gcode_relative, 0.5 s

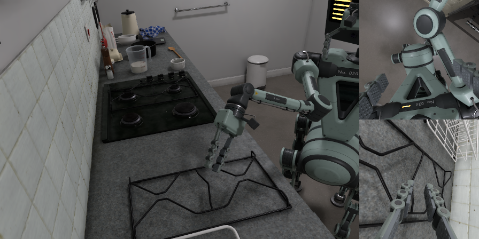R 841 -309 85, 79 -2 -61, 52 -51 69, 22. L 329 -51 261, 0 0 -100, 0 -100 0, 116. Camera 1359 -59 614, -69 -48 -54, -53 85 -7

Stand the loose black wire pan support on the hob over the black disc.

T1 G91 G1 X1.8 Y0.3 Z-1.7 A-0.4 B-0.1 C-0.1 S22.3
